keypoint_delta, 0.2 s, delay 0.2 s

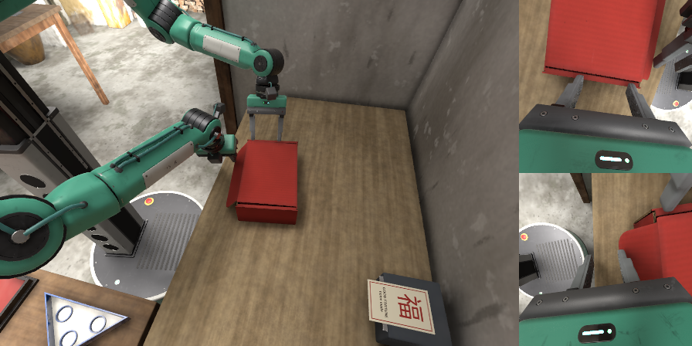R -123 587 535, 12 92 37, 99 -9 -9, 40. L 3 549 587, -4 91 -41, -100 0 9, 70. Base. Camera 633, -3 78 63, 100 3 0

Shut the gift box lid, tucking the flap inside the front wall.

R497516501511503498519494498 L500510499504501501496502503 B500500500
